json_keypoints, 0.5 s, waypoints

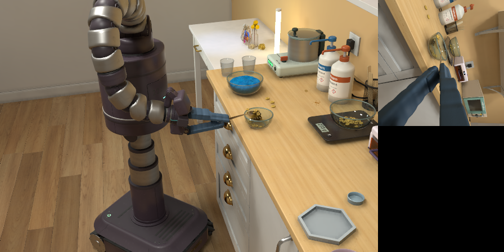R 531 -122 56, 74 63 -22, 26 3 96, 3. Camera 1255 -1300 831, -52 69 -50, 82 57 -5
{"arm": {"points": [442.5, -197.9, 82.4, 528.2, -122.0, 44.6, 534.4, -121.3, 67.1]}}

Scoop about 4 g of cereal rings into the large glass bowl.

{"arm": {"points": [451.2, -205.1, 58.4, 542.3, -127.1, 47.9, 544.0, -128.9, 67.8]}}
